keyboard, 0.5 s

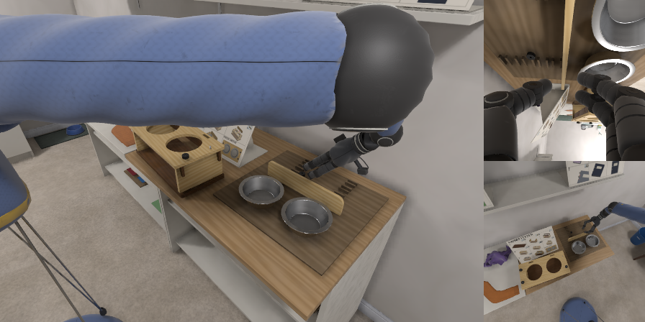R 245 527 753, -47 74 48, -72 0 -70, 36, tips 0 -30 176, 15 28 178, -15 28 178. Base. Camera 685, 0 56 83, 100 0 0

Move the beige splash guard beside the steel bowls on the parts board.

> a5 f22 w7
